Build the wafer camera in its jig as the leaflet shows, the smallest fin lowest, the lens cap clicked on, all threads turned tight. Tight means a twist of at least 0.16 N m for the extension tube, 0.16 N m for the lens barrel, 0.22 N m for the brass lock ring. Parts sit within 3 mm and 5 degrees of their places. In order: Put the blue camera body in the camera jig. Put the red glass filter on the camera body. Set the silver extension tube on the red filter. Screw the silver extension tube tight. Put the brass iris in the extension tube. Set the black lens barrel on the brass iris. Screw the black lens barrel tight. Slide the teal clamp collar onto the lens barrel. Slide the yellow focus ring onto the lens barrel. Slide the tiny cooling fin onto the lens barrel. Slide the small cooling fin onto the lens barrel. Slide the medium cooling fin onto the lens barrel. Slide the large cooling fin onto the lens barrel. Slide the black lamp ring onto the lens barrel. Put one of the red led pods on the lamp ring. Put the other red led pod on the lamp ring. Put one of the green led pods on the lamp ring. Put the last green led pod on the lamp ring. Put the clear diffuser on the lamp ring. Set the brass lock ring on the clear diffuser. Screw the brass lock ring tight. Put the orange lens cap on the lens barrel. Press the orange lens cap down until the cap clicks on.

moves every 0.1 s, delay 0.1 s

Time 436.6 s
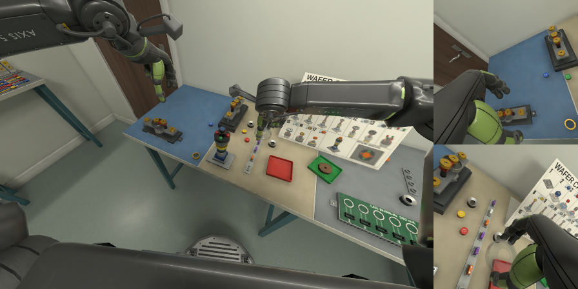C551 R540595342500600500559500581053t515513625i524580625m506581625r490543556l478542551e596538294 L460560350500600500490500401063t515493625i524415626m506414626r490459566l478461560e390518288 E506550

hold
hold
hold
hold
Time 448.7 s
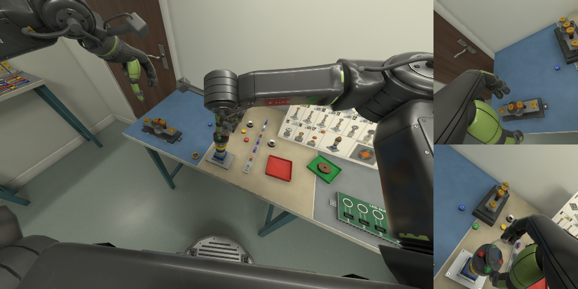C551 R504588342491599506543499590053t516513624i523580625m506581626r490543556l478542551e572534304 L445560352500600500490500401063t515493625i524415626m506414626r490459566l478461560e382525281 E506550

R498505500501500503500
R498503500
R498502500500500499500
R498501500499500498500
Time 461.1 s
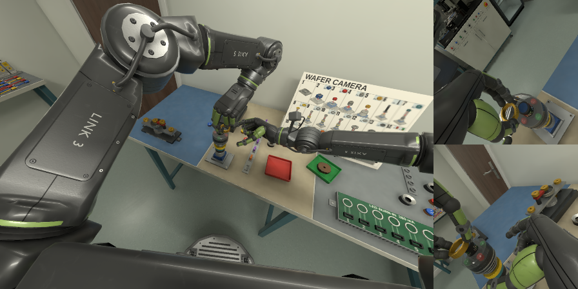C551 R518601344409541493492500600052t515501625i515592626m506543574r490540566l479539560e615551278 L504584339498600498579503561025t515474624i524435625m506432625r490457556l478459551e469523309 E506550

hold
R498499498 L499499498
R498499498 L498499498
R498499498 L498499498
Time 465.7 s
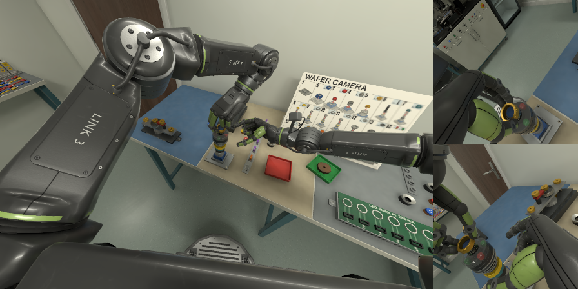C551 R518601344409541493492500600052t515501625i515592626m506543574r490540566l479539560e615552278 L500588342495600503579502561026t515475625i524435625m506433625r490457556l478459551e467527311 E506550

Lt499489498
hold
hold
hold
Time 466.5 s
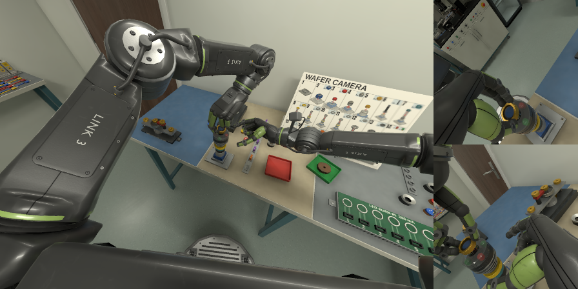C551 R518601344409541493492500600052t515501625i515592626m506543574r490540566l479539560e615552278 L500589342497600500579503561026t515474625i524435625m506433625r490457556l478459551e467527312 E506550

L499504498
L499503498500500500500
hold
hold
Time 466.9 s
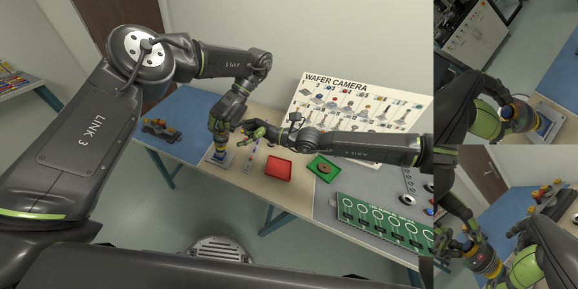C551 R518601344409541493492500600052t515501625i515592626m506543574r490540566l479539560e615552278 L500591342498600499579502561026t515475625i524435625m506433625r490457556l478459551e466529312 E506550

R495501497 L500500499t501485496i499505499m500508497
R490502496 L500499499500502500500t502478494i499509498m499511496
R485501496 L500499499500513500500t502478493e501503501
R481499496 L501499499500524500500i499509497m499512495e497503502
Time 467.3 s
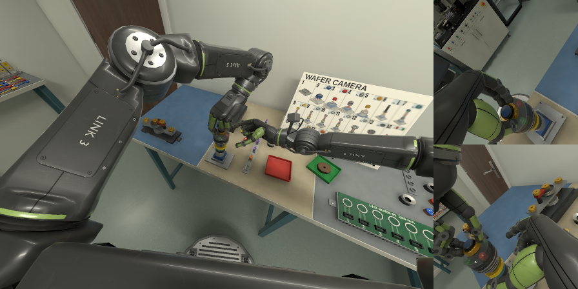C551 R516601343409541493492500600052t515501625i515592626m506543574r490540566l479539560e615556277 L501591342498600498580502560025t515474625i524435625m506433625r490457556l478459551e467529312 E506550

R480499496 L501500499500535500500t500481494m500511496e492504504
R480498498 L501500498500546500500t499480494i498510497m500512496e484505506
R482498499 L500499498500551500500e477507508
R485498498 L501499499500553499500e478489501
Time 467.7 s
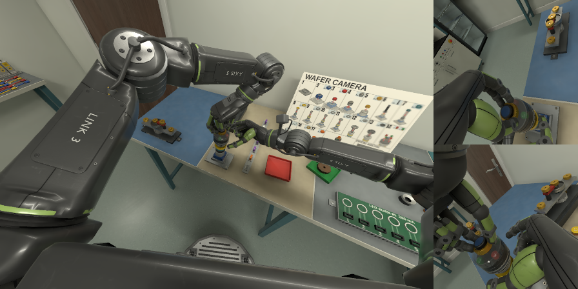C551 R509602342409541493492500600052t515501625i515592626m506543574r490540566l479539560e613573276 L501591342497600499599503513024t516473624i524435625m505433625r490457556l478459551e462530314 E506550

R489499498500500501500 L501499499500553499500e479474495
R493499498 L501499497500552500500
R496498499 L501499496500552500500
L501500497500553499500
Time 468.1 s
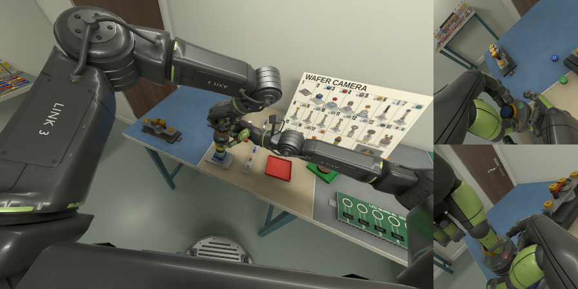C551 R504602342409540493492500600052t515501625i515592626m506543574r490540566l479539560e611578277 L502591342498600501579503439024t516473624i524435625m505433625r490457556l478459551e452523313 E506550

L500499496500553499500e452500499
R497499498 L499499496500553499500
L499500496499553500500
L499499496499553500500
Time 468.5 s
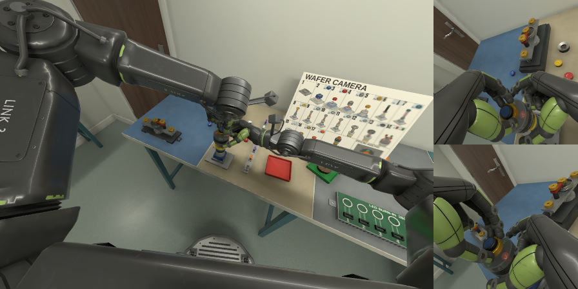C551 R504602342409540493493500600052t515501625i515592626m506543574r490540566l479539560e611578277 L503591341500600503511503401024t515473624i524436625m505433625r490457556l478459551e432522313 E506550

L499499496500550499500
Rm500500502 L499499497500546499500
L499499498500540499500t499480494m501512495
L500499499500523498500e487506496
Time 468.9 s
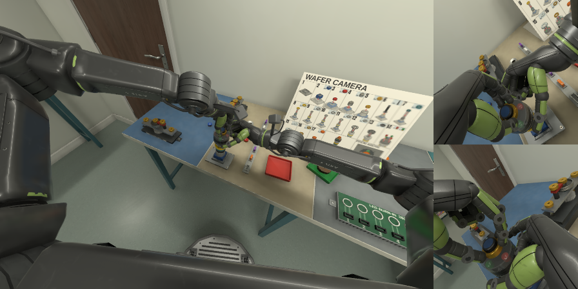C551 R504602342409540493493500600052t515501625i515592626m506543574r490540566l479539560e611578277 L503591340501600501435502424024t515473624i524436625m505433625r490457556l478459551e410529309 E506550

L500499499
Rm500501501
hold
hold
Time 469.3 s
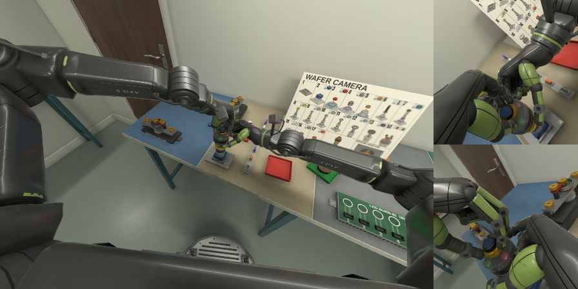C551 R504601342409540493493500600052t515501625i515592626m506543574r490540566l479539560e611578277 L502591340503600501426503433024t514474624i523437625m506433625r490457556l478459551e409529308 E506550

Rt500506500i500495500 L499499499501501501500t500485496i499505498m500508497
Rt500510500i500490500 L498498501t500496499i500501499m500503499
Rt500510500i500490500 L498498500500500500500t500501500i500499500m500499500
Rt500499500i500501500m500499500 L499498500500497500500t500503500i500497500m500497500
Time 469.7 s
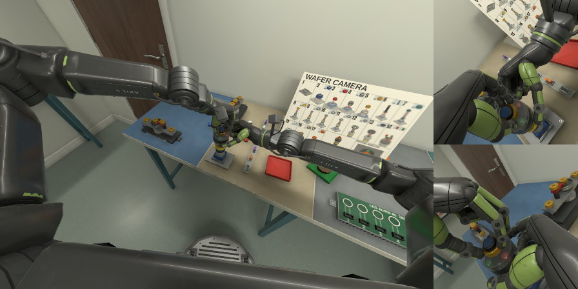C551 R504601342409540493492500600045t515506625i515587626m506544574r490540566l479539560e611578277 L502591341502600502425503433025t514474625i524436625m506433625r490457556l478459551e409529308 E506550

Rt500503500i500497500m500499499r500500499l500500499 L500499499500486500500t500505500i500493501m500495500
Rt500510499i501490499m500500497r500500497l500500497 L500499499500472500500t501509499i500489500m500489500r500501502l501502503
Rt500518498i501482498m500500497l501500497 L501499499500460500500t501506500m500493501r500502506l501502505
Rt501515498m500500497r500500497 L501499500500454501500i500495500m501497500r500501505l500501504
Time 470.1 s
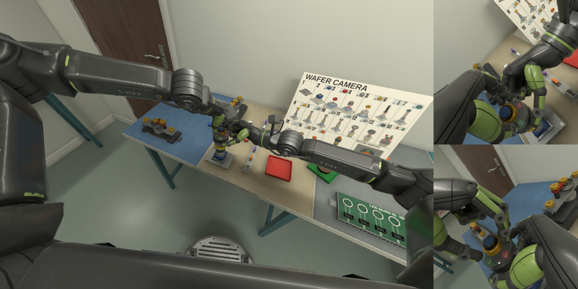C551 R504602342409540493492500600036t515513625i515582626m506544573r490540564l479539558e611578277 L502591341501600502448502415041t514482624i524427625m506424625r490458557l479460552e415526310 E506550

Rt501519497i501480497m500500497r500500497l501501498 L501499500500451501500l500501502e547486509
Rt502518497m500500497l500500498 L501499501500450500500r500502503l500500502
Rt501515498i502483498m500500497r500500497l500500498 L500499500500450500500r500502504
Rt501513498i502485498m500500497r500500497l500500498 L499499500500450501500t500499500
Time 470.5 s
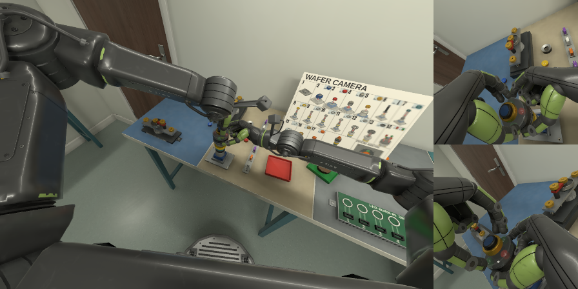C551 R504602342409540493492500600033t515515624i514581625m506544569r490540561l479540555e611578277 L502591342500600502508502400045t515484625i524424625m507423625r490459562l478461556e430522312 E506550

Rt500510499i502487499m500500497l500501498 L499499500500450501500r500500502l500500502
Rt500509499i501488499m500500497r500501497l500501498 L499499500500450501500r500499501
Rt500509499i501490499m500500497l500501498 L498500499500451501500r500499501e538506499
Rt501508499 L498500499500451500500l501500501
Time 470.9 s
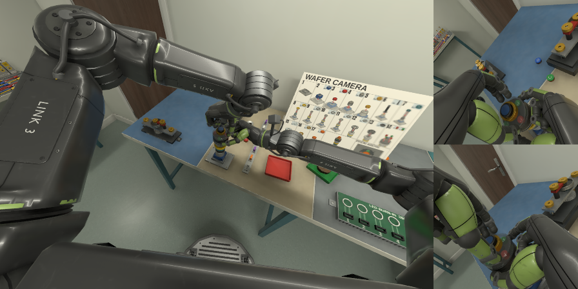C551 R504602342409540493492500600034t515514624i515581625m506544566r491540558l479540553e611578277 L502591342498600502574502433044t515483625i524424625m507423625r490460565l478461558e449524314 E506550

Ri501491499m500501498r499501499l500501499 L498498500500451500500l501500501e525522504
L497499500500451500500e522518502
Rr499502499 L497500500500451500500e523505496
L498499499501451500500e523499494
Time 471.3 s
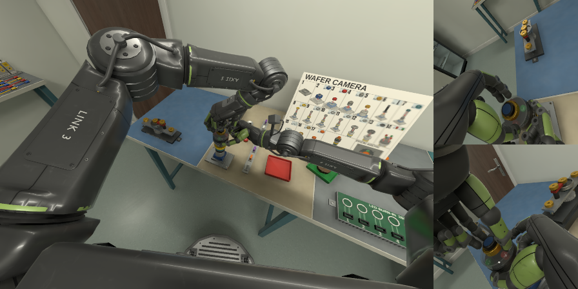C551 R504602342409540493492500600035t515513624i515581625m506545563r490542556l478542551e611578277 L501591342498600499599503510044t515483625i524424625m507423625r490460566l479461559e463529313 E506550

L498498498500452500500e517500495
Rt500509499i501490499 L498498498500455500500e510504498
L498499499500472500500
L498500499500490500500
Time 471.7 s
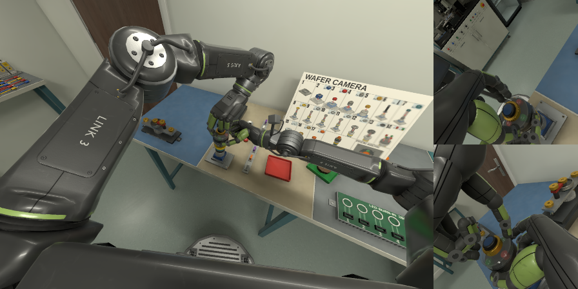C551 R504602342409540493492500600035t515513624i515581625m506545563r490543556l478542551e610578277 L501591342498600498575503566044t515483625i524424625m507423625r490460566l479461559e467529312 E506550

hold
hold
Rt501507500i501493500
Rt500502500i500497500
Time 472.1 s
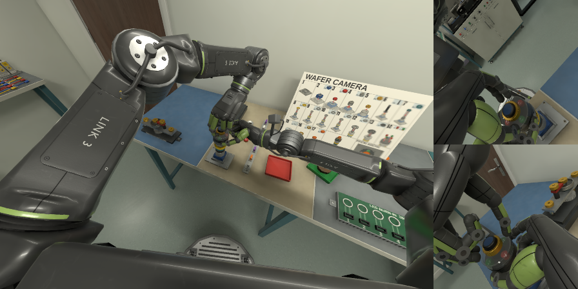C551 R504601342409540493492500600035t515513624i515581625m506545563r490543556l478542551e611578277 L501591342498600498569503573044t515483625i524424625m507423625r490460566l479461559e467530312 E506550

Rt500499500i500501500
Rt500497500i500503500
Rt500495500i500505500
Rt500494500i500505500m500499505r500498504l501498502
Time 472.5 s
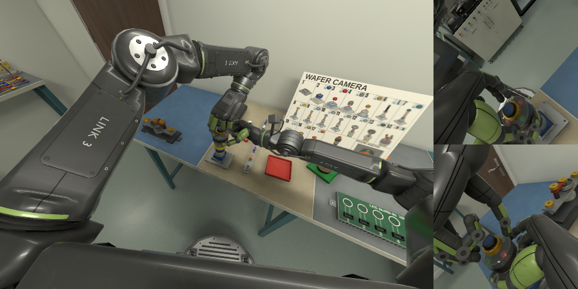C551 R504601342409540493492500600040t515510624i514585625m506545563r490543556l478542551e611578277 L501591342498600498569503572044t515483625i524424625m507423625r490460566l479461559e467530312 E506550

Rm500498507r500499504l500498505
Ri500501500m500499509r500498507l500499504
Rm500500506l500499502
Rm500501504r500500503l501500502
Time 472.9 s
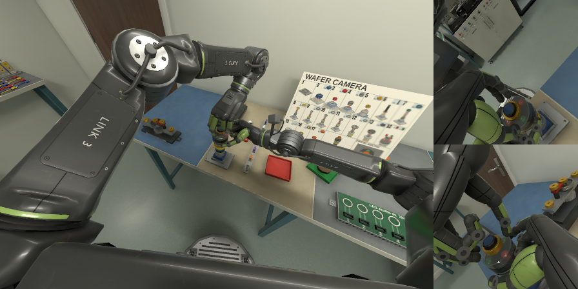C551 R504601342409540493492500600045t515506624i514588625m506543572r490540563l478540555e611578277 L501591342498600498569503572044t515483625i524424625m507423625r490460566l479461559e467530312 E506550

Ri500499500r500500502
R497499498500498500500r500500502
R497500498500495500500m500500501r500500502l500500502
R497500498500493499500e499470513
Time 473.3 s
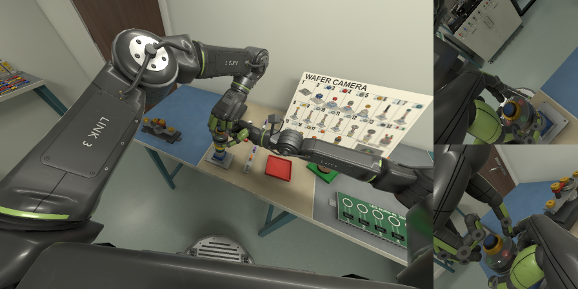C551 R503601342409540490489500599045t515506624i514588625m506544574r490540565l479540557e611574279 L501591342498600498569503572044t515483625i524424625m507423625r490460566l479461559e467530312 E506550

R499499501500495499500r500500501l500500502e498470512
R500499503500495499500i501500500
R499498502500493500500
R498499498500493501500
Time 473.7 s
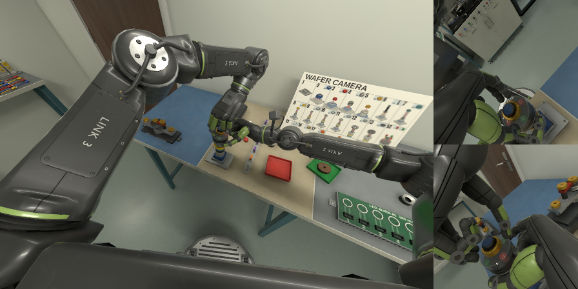C551 R504602342411541481480501598045t515506624i515587625m506544574r490540566l478540559e610574280 L501591342498600498569503572044t515483625i524424625m507423625r490460566l479461559e467530312 E506550

R499498498
hold
hold
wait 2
Rt501505500i500494500
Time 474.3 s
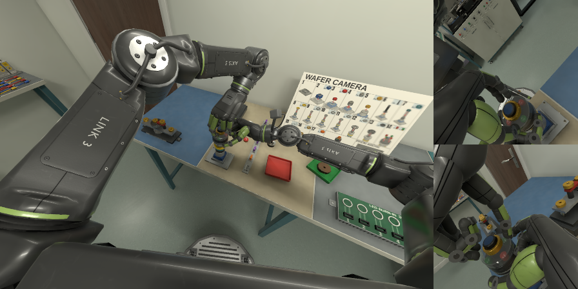C551 R504602342411540479477500597045t515506624i515588625m506544574r490540566l478540559e609577280 L501591342498600498569503572044t515483625i524424625m507423625r490460566l479461559e467530312 E506550

hold
Rt500505500i500494500
Rt500504500i500500501
Rt500501500i500498500
Rt500506500i500491500m500500499r500500499l501500499
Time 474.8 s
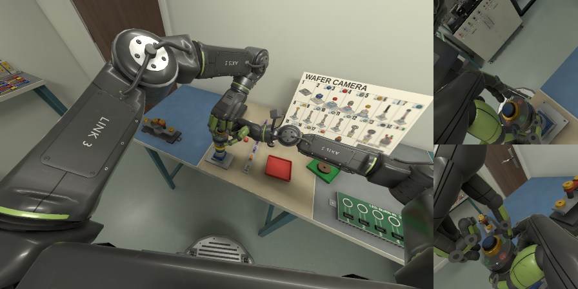C551 R504602342411540479477500597038t515511624i515584625m506544574r490540566l478540559e609577279 L501591342498600498569503572044t515483625i524424625m507423625r490460566l479461559e467530312 E506550

Rt500513499i501483498m500500497r500500497l501500498
Rt501518498i502480498l501500497
Ri502483498m500500497r500500497
Ri502483498m500500497r500500497l501500498
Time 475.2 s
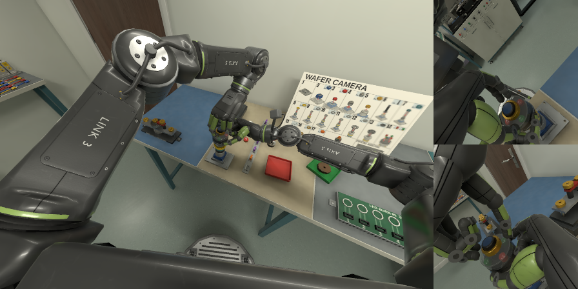C551 R504602342411540479477500597034t515514624i515580625m506544572r490540564l479540557e609577279 L501591342498600498569503572044t515483625i524424625m507423625r490460566l479461559e467530312 E506550

Rt501514498i501485498m500500497r500500497l500500498
Rt501512499i501487499m500500497r500500497l500500498
Rt501509499i500490499m500500497r500500497l500500498
Rt501507499i501492499m500500497l500501498 Lt500494500i500504500m500504500
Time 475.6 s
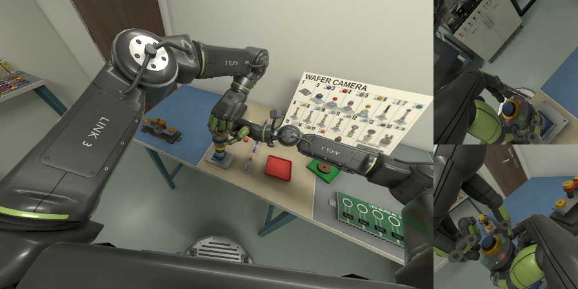C551 R504602342411540479477500597033t515514624i515580625m506544568r490540560l479540555e609577279 L501591342498600498569503572044t515483625i524424625m507423625r490460566l479461559e467530312 E506550

R498499499500503499500t501506499i501493499m500500497r500501498
R497499496500506500500m500501498l500501499 L499500498i500505500m500504500
R493497491t501506500i501493500r500502499e501509495 Lt500495499i500504500m500504500
R497497495500506500500t501507500i501492500e497544483 Lt500495499i500502500m500504500
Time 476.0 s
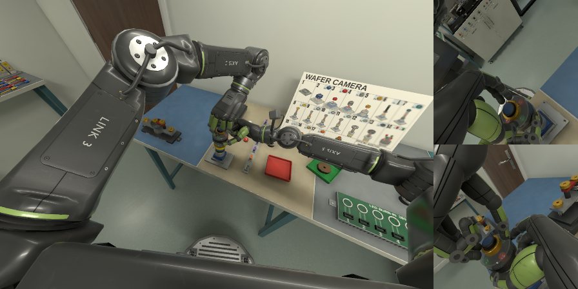C551 R503602342410540483482500598034t515514624i515581625m506544564r490541558l478541552e610575279 L501591342498600498569503572034t515477625i524428625m507428625r490460566l479461559e467530312 E506550

R502499500500508500500t502508500i501489500e496539484 Lt500496500i500501500m499500500
R502499501t502509499i501486499r500501499 Lt500497500m500499500
Ri501488499m500500499l500501499
Rt501509499i501490499 Lt501500500i500502500m500501500
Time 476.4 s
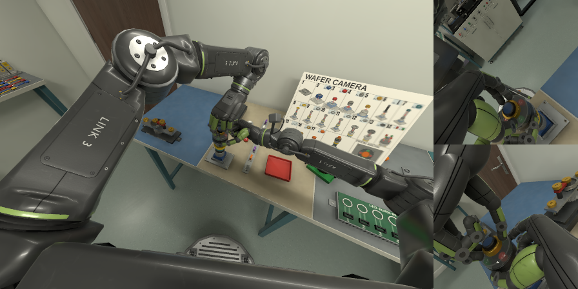C551 R504602342409540490489500599034t515514624i515581625m506545564r490542557l478541552e609584275 L501591342498600498569503572030t515473624i524428626m506428625r490460566l479461559e467530312 E506550

Rt501508499i501492499r499500499 L498499499500511500500t501493498i499505499m500505499r500500499l500500499
Rt501507500 L499499498500526499500t501491498i499506499r500500497l500500497e500498500
Rt501506500i501493500 L499499498500538499500l501500497e494500503
Rm500500501r500500501l501499501 L499499499500545500500t499490498i500506499m500504499r500500497e487503505
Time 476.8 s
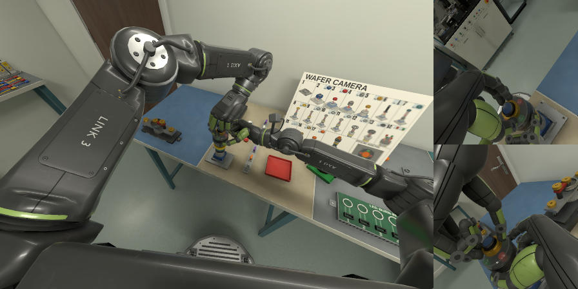C551 R504602342409540490489500599035t515513624i514581625m506545563r490543556l478542551e609584275 L501591342498600498585502552027t516472624i524430625m506430625r490460564l479461557e465529312 E506550

L499499499500548500500t500488497i499507499m500505499r500500497l501499498e483505507
Rt501507499i501491499 L500499499500549500500t500486496i499508498m500507498l500500498e478504506
Rt501508499i501490499 L501498499501549499500t500484496i499509498m500508498r500500497l500500498e481486499
Rm500500499r500500499l500500499 L501499499501549499500t501484495r500500497l500500498e481474494
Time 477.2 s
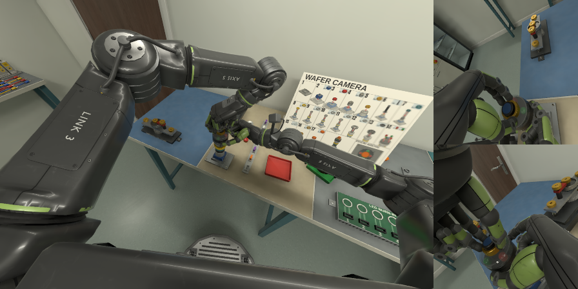C551 R504602342409540490489500599034t515514624i514581625m506545564r490543557l479541552e609584275 L501592342498600500598502483026t515471624i524430625m506430625r490460561l479460555e457527314 E506550

L500499499500549500500t502482495i499510498m500509497l500499498
L500499499500549500500t502482494r500499497l500499498
L500499499500549500500e461497501
Rt501506500 L499499499500549499500l500499499
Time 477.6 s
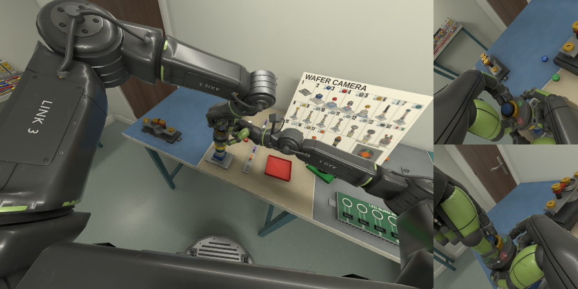C551 R504602342409540490489500599034t515515624i514582625m506545563r490542557l478541551e609584275 L502592342498600502568503427025t514471624i524431625m506430625r490460558l479460552e448521313 E506550

L499499499500548499500r499499499l500499499
Ri502491500m500500501 L500499498500549499500
L500499498500550500500
Rr500500501l500500501 L500499498500549499500t504481494r500498499
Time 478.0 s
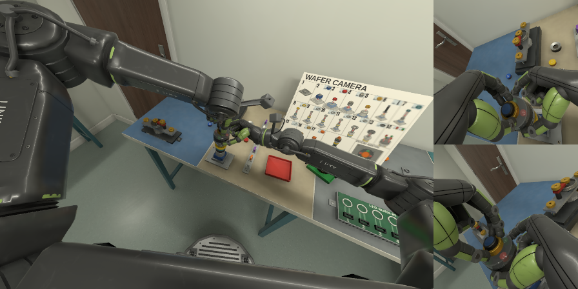C551 R505602342409540490489500599034t515514624i514581625m506545563r490542556l478541551e610584275 L502592342500600502501502400025t514471624i524431625m506430625r490459557l478458551e428522312 E506550

L500499498500546499500
L500499498500543499500
L501499499500534499500e481509495
L501499499500517499500
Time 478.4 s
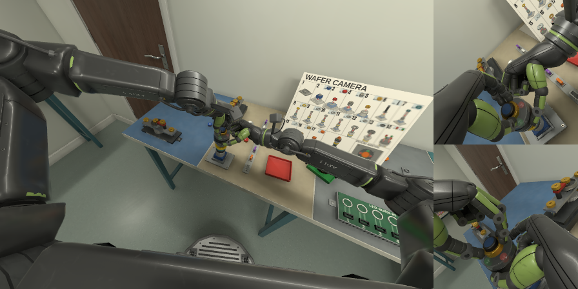C551 R505602342409540490489500599035t514513625i515580626m506545564r490542557l478541552e610584275 L502592341501600502437502423025t514471624i524432625m506430625r490457556l478458551e411528309 E506550

Rt502507499i500494499l501500500
hold
hold
Rt503507500i501495500m500500501 L501499499
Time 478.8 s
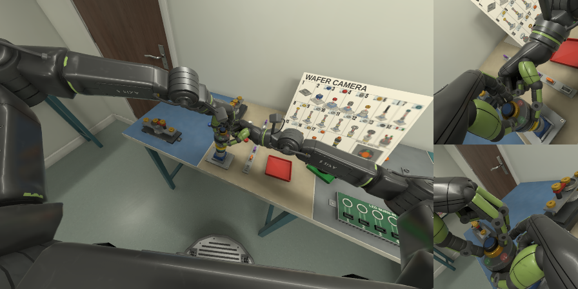C551 R505602342409540490489500599035t514513624i514580625m506545564r490542558l478541552e610584275 L502592341502600503426503433025t515472624i524432625m506431625r490457556l478458551e409529308 E506550

Lt501489497i499505499m500504499
Rt503506500r500500501l500500501 L500498499499500500500t500499500i500501500m500501500
Rt503507500 L500498498t500502500i500498500m500498500
Ri501494500 Lt500503500i500496500m500496500
Rt503508500 L500499499499493500500t501508500i500492500m500491500r500501502l500501501
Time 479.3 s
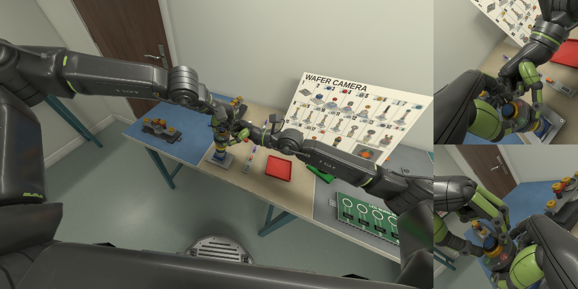C551 R504602342409540490489500599035t514513624i514581625m506545565r490542558l478541553e610584275 L502591341502600502425503434029t514474624i524431625m506430625r490457556l478458551e409529308 E506550

Ri501492499r500500499l501500499 L500500499500479500500t501509500i500494500m500495500r500502504l500501504
Rt502507499 L501500499500466501500r500503505l500501503
Rm500500499 L501499499500457501500t500503500r500501506l501501505
Rt502506499i501493500 L501499500500452500500l500500503e542485508
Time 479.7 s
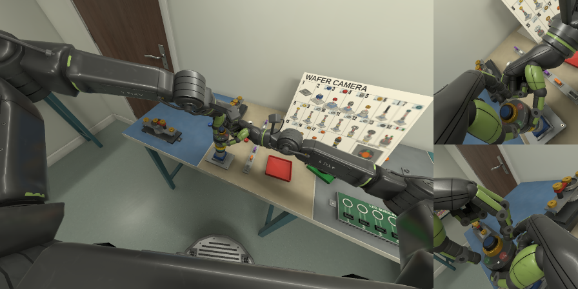C551 R504602342409540490489500599034t514514624i514581625m506545565r490542558l479541552e610584275 L502591341501600502454502411044t515483624i524424626m506424625r490460560l478460554e418525310 E506550

L501499500500451500500r500500504l500500503
Ri501494500m500500501 L500499500500450501500t500499500
Ri501493500 L499499500500450501500r500500502
Rt502507500i501492500 L499499500500450501500r500500501l501500501
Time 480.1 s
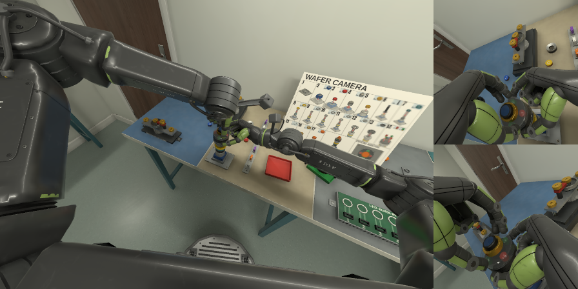C551 R504602342409540490489500599035t514514624i514581625m506545565r490542558l479541552e609584275 L502591341500600502525502403044t515483624i524424626m506424625r490460565l478460558e437521313 E506550

L499499500500450501500
Ri501492499m500500499 L499500500500450501500e540508501
L499500500500451500500l500501501e536507499
Rt503506499i501494499 L499499499500451500500e528521504
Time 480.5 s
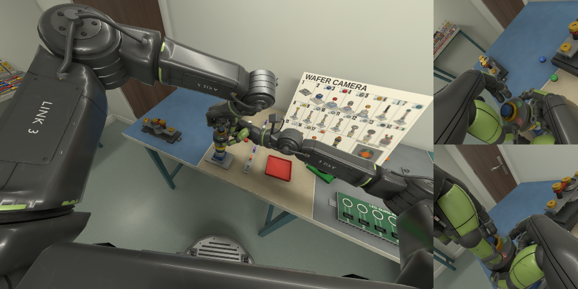C551 R504602342409540490489500599035t514513624i515580626m506545565r490542558l479541552e609584275 L502591342498600501584502446044t515483624i524424626m506424625r490460566l479460559e454524313 E506550

L497499499500451500500
Rm500500501l500500501 L496500500500451500500e523512499
Rr500500501 L497499500500451501500e525500493
Rt502507500 L498498499501451501500e521499493
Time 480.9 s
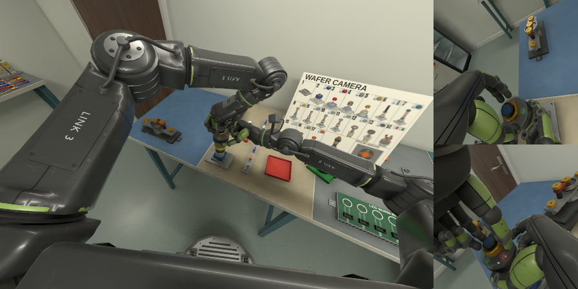C551 R504602342409540490489500599035t515513624i515580625m506545565r490542558l479541552e609584275 L501592342498600499600502508044t515483624i524424626m506424625r490460566l478461559e461530314 E506550

L498498498501451500500e514501496
Rr500500499 L498499498500461499500
Rt503507500l500500499 L498499499500480499500
Ri500493500 Le502501500
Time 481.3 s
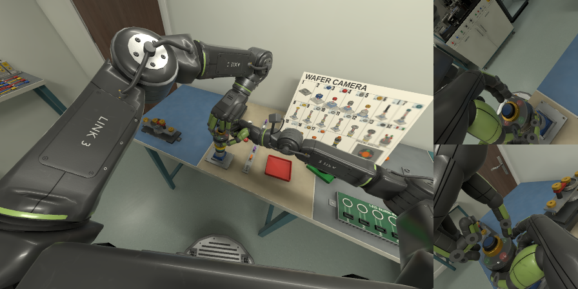C551 R504602342409540490489500599035t514513624i515581625m506545565r490542558l478541553e609584275 L501591342498600498570503572044t515483624i524424626m506424625r490460566l478461559e466530313 E506550

L499499498
hold
hold
hold
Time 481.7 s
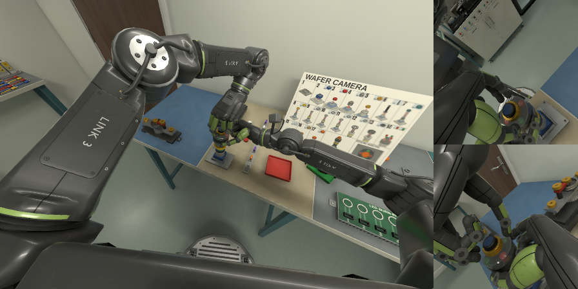C551 R504602342409540490489500599034t514514625i514581625m506545565r490542558l478541552e609584275 L501591342498600498569502573044t515483624i524424626m506424625r490460566l478461559e467529312 E506550

hold
L499500499t500498500i500502500
L500500498t500492499i500504500m500503500r500500499l501500499
L500501498t500497500i500502500m500501500r500500501l501500500
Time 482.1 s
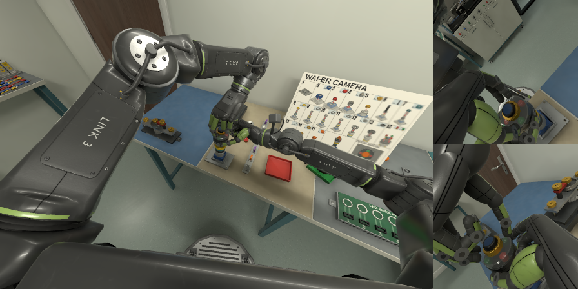C551 R504602342409540490489500599034t515513625i514581625m506545565r490542558l478541552e609584275 L502591342498600498569502573040t515480624i524426626m506424625r490460566l479461559e467530312 E506550

L499502498t500490498i500505499m500505499r500500498l500500499
L499502499t500502501i500500499m500501501r500500501l500500501
L499502499i500499500
Lt500505501m500499501r500500501e500507502
